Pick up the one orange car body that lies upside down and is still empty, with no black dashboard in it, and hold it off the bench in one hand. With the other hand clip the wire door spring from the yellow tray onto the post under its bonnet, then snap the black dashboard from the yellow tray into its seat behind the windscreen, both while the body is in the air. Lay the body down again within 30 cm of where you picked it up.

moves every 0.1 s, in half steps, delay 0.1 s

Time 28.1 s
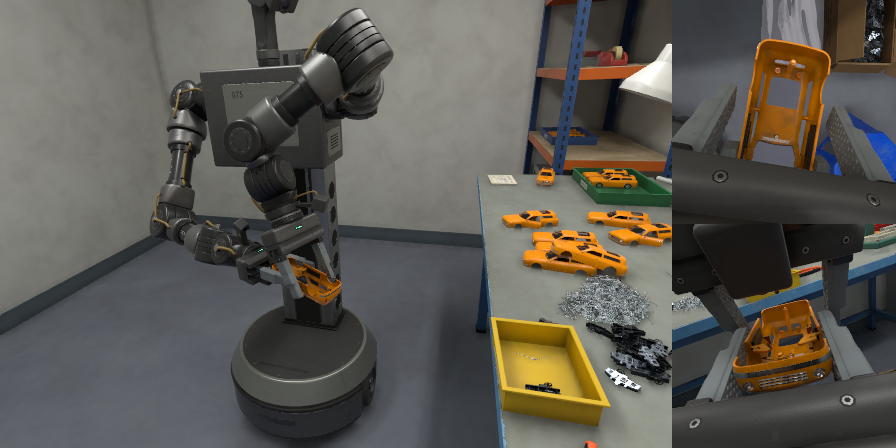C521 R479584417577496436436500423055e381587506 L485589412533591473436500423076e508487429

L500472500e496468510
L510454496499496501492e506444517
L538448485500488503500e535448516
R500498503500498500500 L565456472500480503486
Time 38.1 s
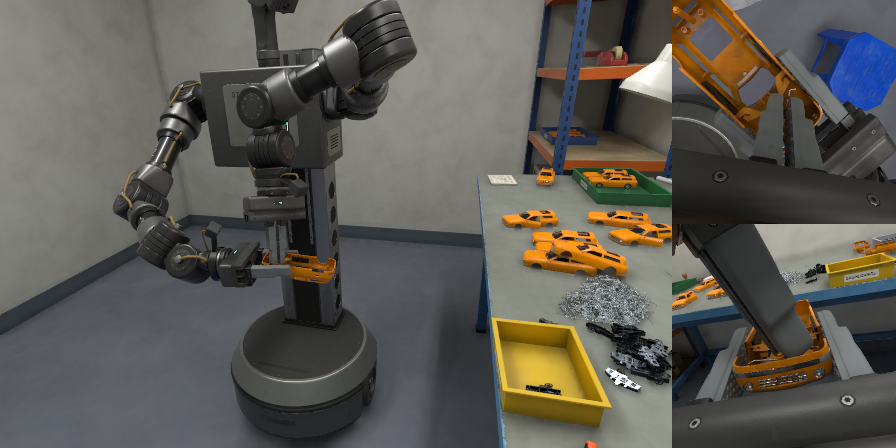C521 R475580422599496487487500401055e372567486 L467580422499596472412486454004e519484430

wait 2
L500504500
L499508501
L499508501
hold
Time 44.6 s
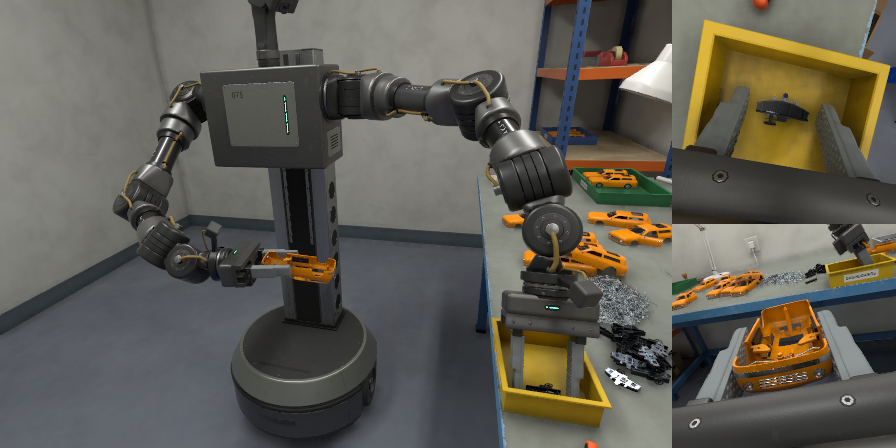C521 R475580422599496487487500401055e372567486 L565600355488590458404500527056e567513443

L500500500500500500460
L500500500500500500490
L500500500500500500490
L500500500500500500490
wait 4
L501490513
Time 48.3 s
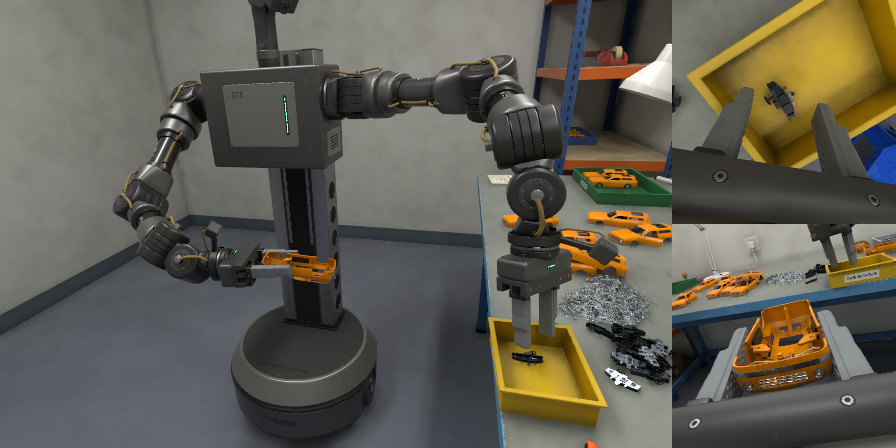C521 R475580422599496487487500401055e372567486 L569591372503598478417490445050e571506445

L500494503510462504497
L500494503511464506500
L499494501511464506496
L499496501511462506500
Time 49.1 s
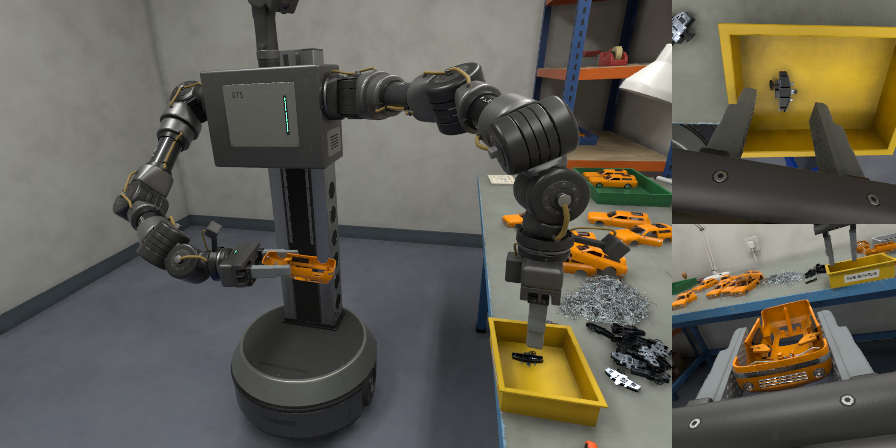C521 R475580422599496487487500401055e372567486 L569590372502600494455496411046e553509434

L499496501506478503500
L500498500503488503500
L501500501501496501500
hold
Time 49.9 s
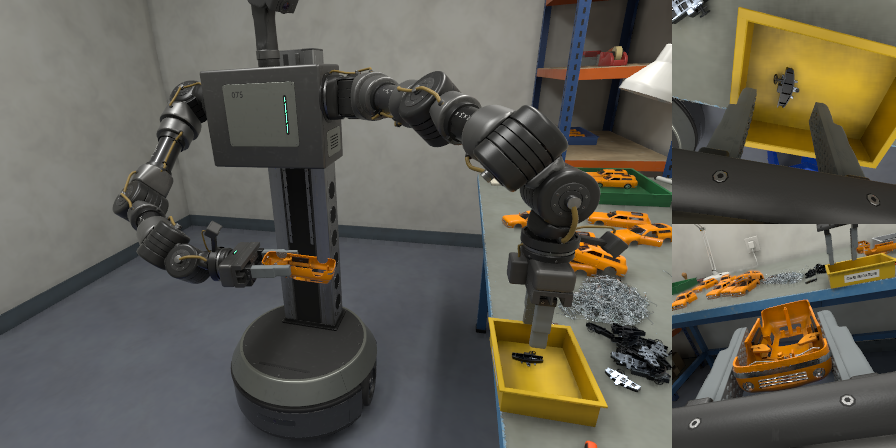C521 R475580422599496487487500401055e372567486 L569590373500600500473500404046e543513431

L497542500
L499524501
hold
hold
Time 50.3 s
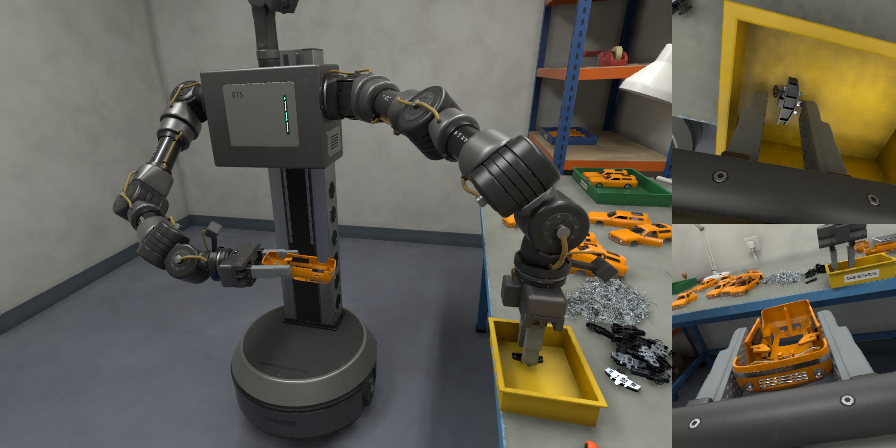C521 R475580422599496487487500401055e372567486 L568598373500600500473500404028e543518431

hold
L500500500
L500504500
L500510500
L501510499
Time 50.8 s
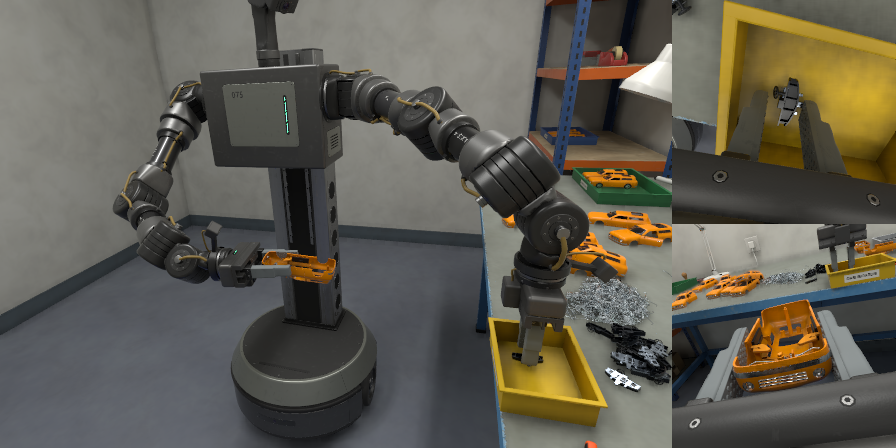C521 R475580422599496487487500401055e372567486 L568599373500600500473500404028e543519431

hold
L500502500500500500472
hold
hold
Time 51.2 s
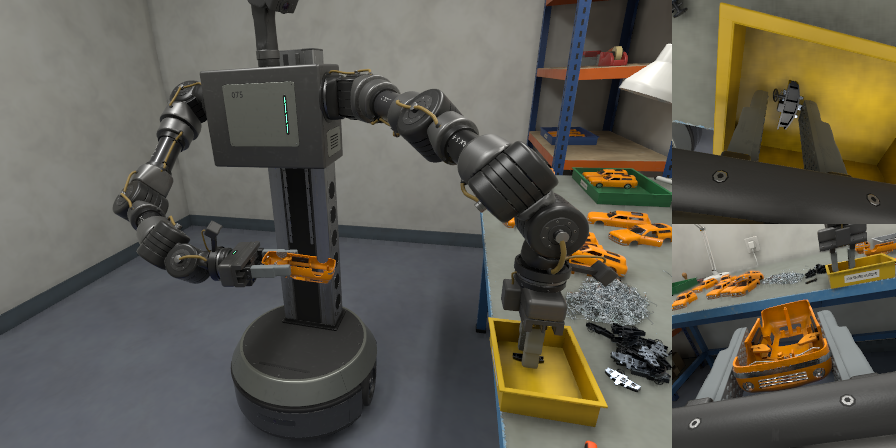C521 R475580423599496487487500401055e372567486 L568600373500600500473500404028e543519431

hold
hold
hold
L500480500
L500458500
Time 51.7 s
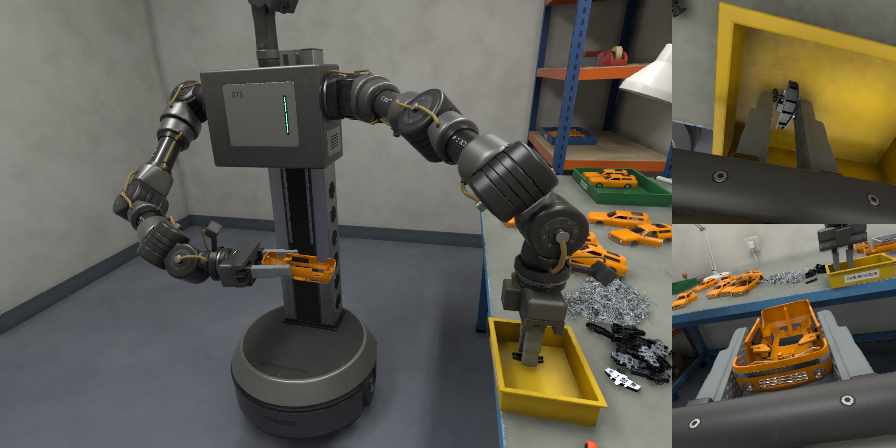C521 R475580422599496487487500401055e372567486 L568600373500600500474500404020e543519431

L499444501
L497446506e516456504
L483462514500506500500e545452517
L465474521500516500500e572448530
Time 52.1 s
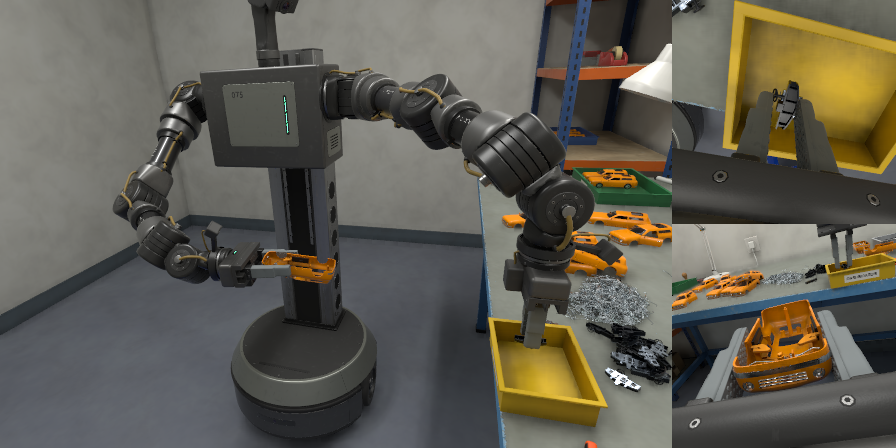C521 R475580422599496487487500401055e372567486 L568590373500600500473500404020e544512431

L443474531499526501500e585446543
L426470539499532504500e575452541
L415472545499536504500e554458534
L412476545499538504500e531464523
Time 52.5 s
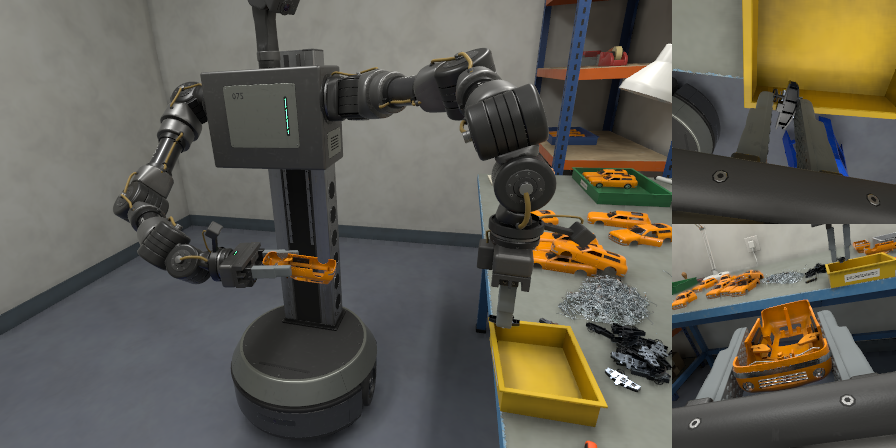C521 R475580422599496487487500401055e372567486 L560586377500600499461499408019e560502439

L411484549500538503500
L413488549500536503500
L413488549500538503500
L413488549501538504500
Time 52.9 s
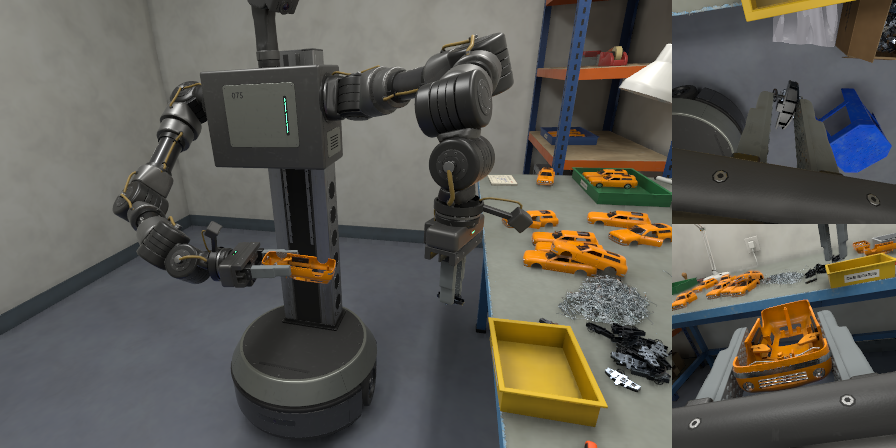C521 R475580422599496487487500401055e372567486 L539581388497600498436497424019e566496443

L412488548501538504500e487478496
L414488546500538503500e483472494
L412488548499538504500e477474491
L411488549499538504500
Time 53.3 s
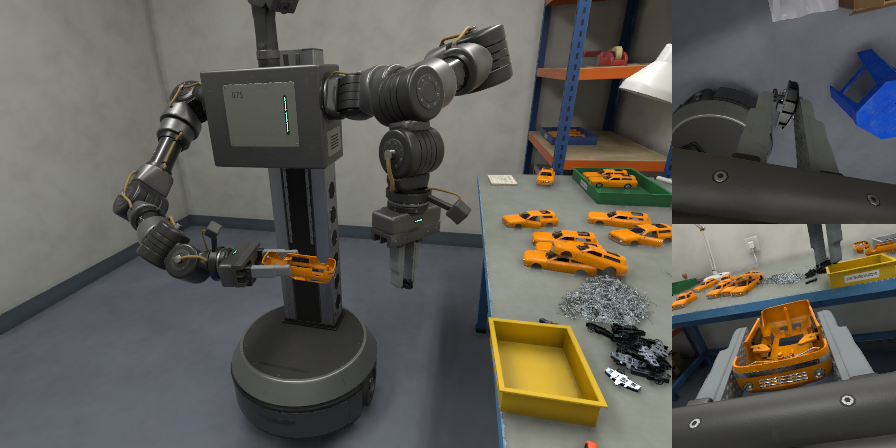C521 R475580422599496487487500401055e372567486 L522578397495600498418495444019e564492442

L414488546500536503500
L412486548500538503500
L415488548500538503500
L415486548500536503500
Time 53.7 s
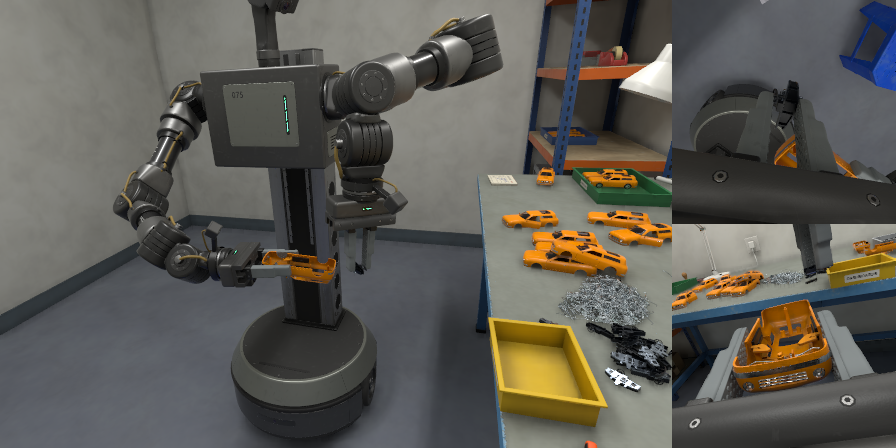C521 R475580422599496487487500401055e372567486 L506576406493600498407493465019e558489439

L413488549500538503500e446484480
L414488546499538504500e446480483
L416494543499536504500
L425502541500532503500
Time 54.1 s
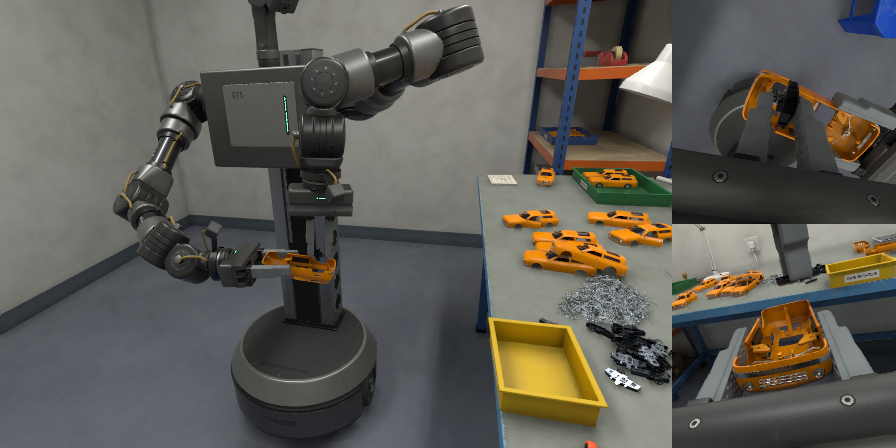C521 R475580422599496487487500401055e372567486 L488573416491600500401491491019e547486435

L450516527500520503500
L477526511
L496522501
L500508500500500500500
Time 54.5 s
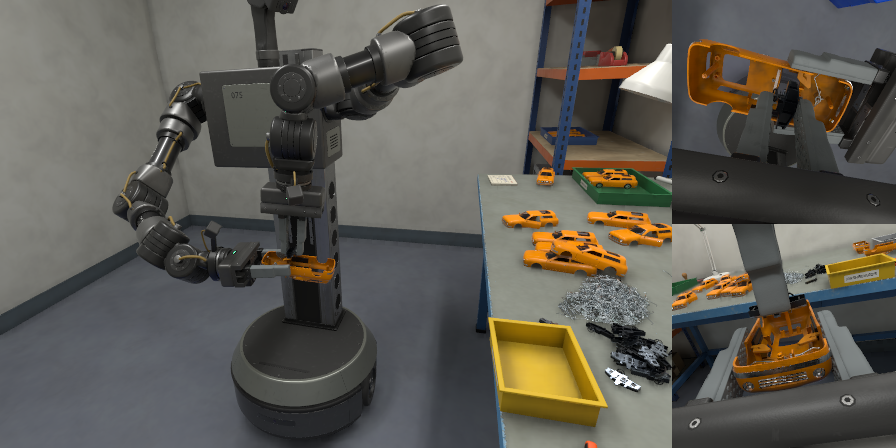C521 R475580422599496487487500401055e372567486 L475576423489599501401489510019e539487432

hold
hold
hold
hold
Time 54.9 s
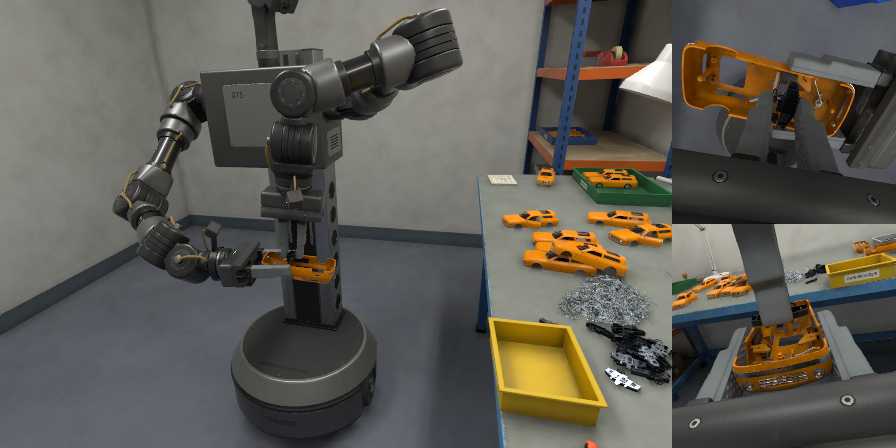C521 R475580422599496487487500401055e372567486 L475577423489599501401489510019e539487432

L500508500500498503500
L500514500501498507500
L500518500501498507500
L500516500
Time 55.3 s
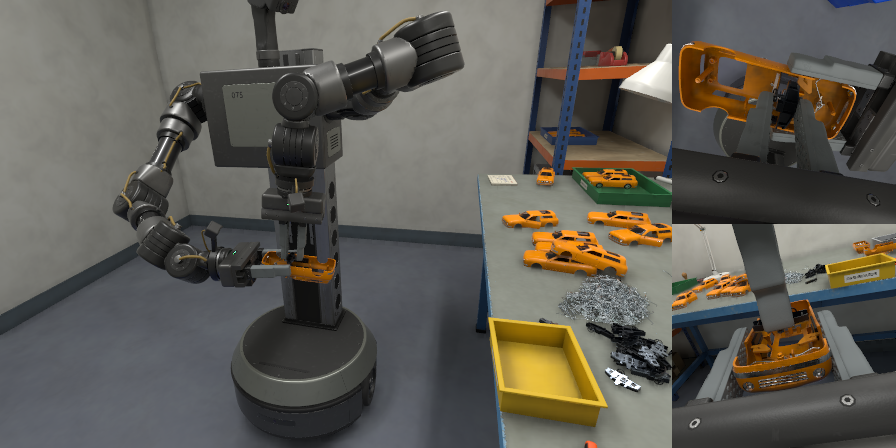C521 R475580422599496487487500401055e372567486 L475578423488599501401488509019e540489432

hold
hold
L499500501
L500500500
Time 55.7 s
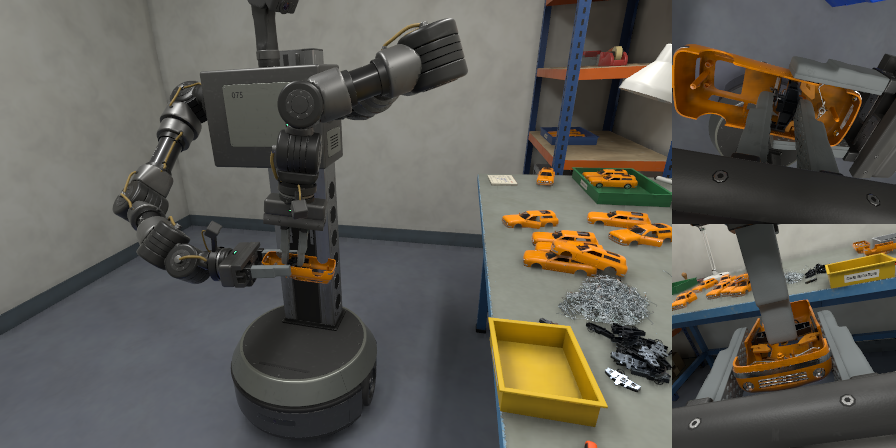C521 R475580422599496487487500401055e372567486 L475580423485599502401485509019e541491432

hold
L500504500
L497508500
L497510500
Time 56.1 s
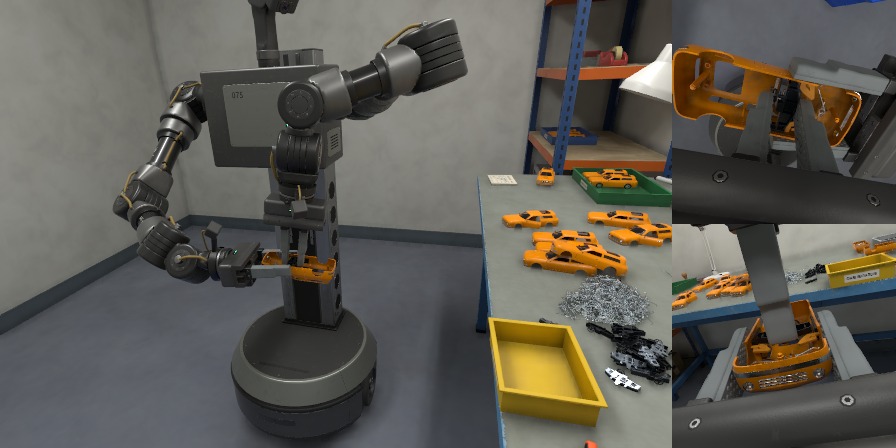C521 R475580422599496487487500401055e372567486 L475581423485599502401485509019e541491432

L497508500
hold
L500502500
hold
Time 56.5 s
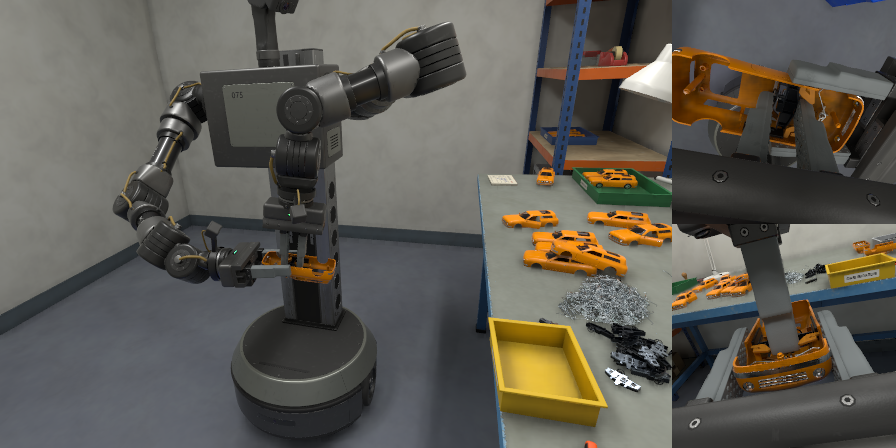C521 R475580422599496487487500401055e372567486 L474582423485599502401485509019e540492431

hold
L500502500
L499506501
L499508501
L499510501
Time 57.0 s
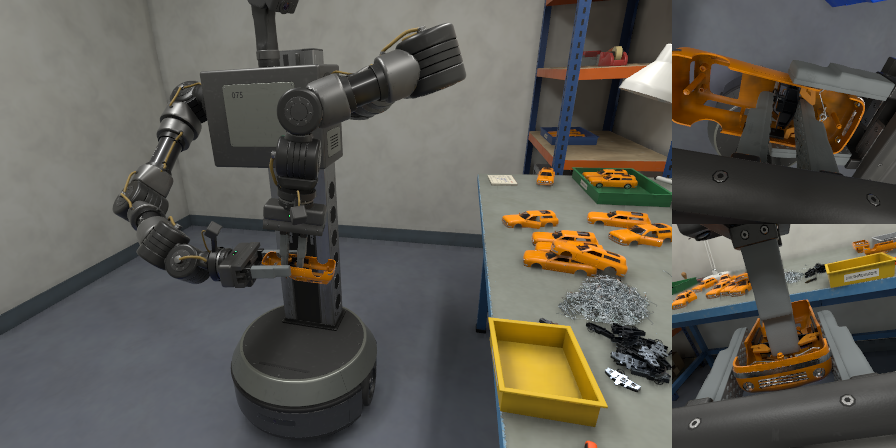C521 R475580422599497487487500401055e372567486 L474583423485599502401485509019e540493431

hold
L501506501
hold
hold
L501502501
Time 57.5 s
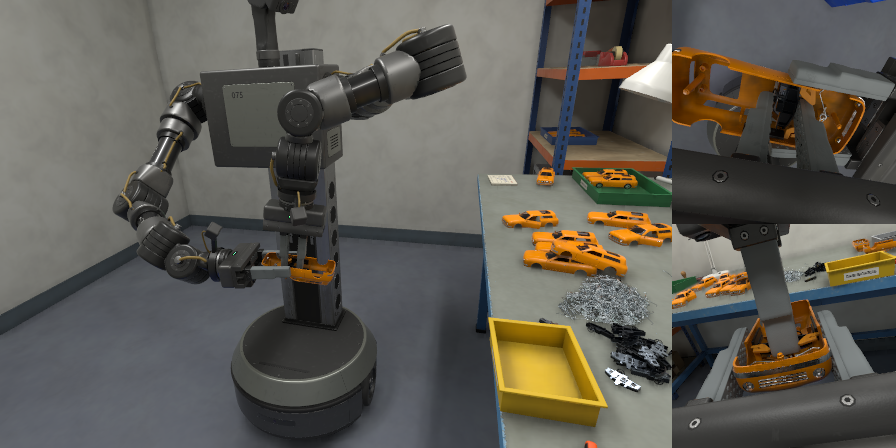C521 R475581422599497487487500401055e372567486 L474583423485599502402485509019e540493431

L501498501
L501496501
L501494501
hold
